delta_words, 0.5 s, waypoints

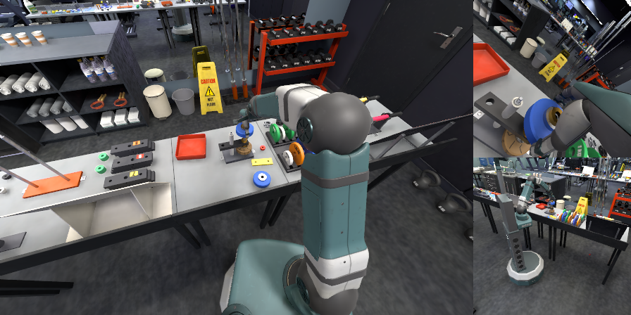R 39 572 610, 0 100 0, -22 0 97, 80, tips 15 0 125, 21 95 126, 4 95 126. Base. Head 11 53. Camera 1543, 0 80 61, 100 0 0

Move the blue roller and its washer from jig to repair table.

R up 38 tipaway 0 close 15t501524500i499484501m501491500 B500500500
